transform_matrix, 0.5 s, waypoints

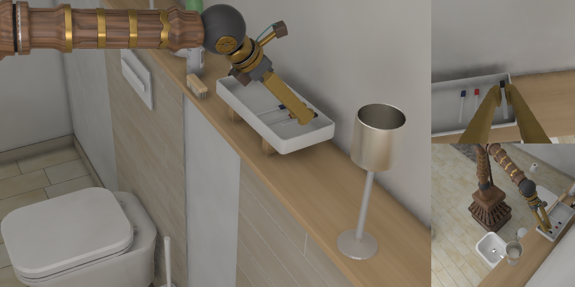R 945 -166 137, 64 1 -77, 3 -100 1, 8. Camera 218 -1172 934, 37 72 -59, 89 -45 1
matrix: 0.769 0.026 0.639 0.945 0.026 -1.000 0.010 -0.166 0.639 0.009 -0.769 0.137; gripper: 0.008

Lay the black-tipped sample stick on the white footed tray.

matrix: 0.768 0.040 0.639 0.957 0.029 -0.999 0.028 -0.124 0.640 -0.003 -0.769 0.090; gripper: 0.009
